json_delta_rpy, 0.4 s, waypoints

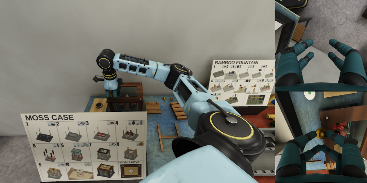R 502 -196 236, 0 0 -100, 71 -70 0, 18, tips 18 -16 130, 19 18 131, -19 5 126, -19 -5 126. L 444 394 251, 0 0 -100, 10 100 0, 36, tips 19 26 131, 19 -26 131, -19 -26 131, -19 26 131. Base. Head -39 44. Camera 118 -50 654, 56 -45 -70, -62 -78 0

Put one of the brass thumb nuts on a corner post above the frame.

{"right": {"position": {"x": 18.2, "y": 0.9, "z": -16.8}, "rotation": {"roll": 0.0, "pitch": -0.5, "yaw": 6.5}, "grip": 0.04, "thumb": {"thumb_x": 0.0, "thumb_y": 23.4, "thumb_z": -11.7}, "index": {"index_x": 0.0, "index_y": -37.4, "index_z": -22.5}, "middle": {"middle_x": 0.0, "middle_y": -22.0, "middle_z": -15.1}, "ring": {"ring_x": 0.0, "ring_y": 22.2, "ring_z": -15.0}}, "left": {"position": {"x": -0.8, "y": -0.6, "z": 0.8}, "thumb": {"thumb_x": 0.0, "thumb_y": 0.0, "thumb_z": -0.1}, "index": {"index_x": 0.0, "index_y": 0.4, "index_z": -0.1}, "middle": {"middle_x": 0.0, "middle_y": 0.2, "middle_z": -0.2}, "ring": {"ring_x": 0.0, "ring_y": -0.4, "ring_z": 0.0}}}
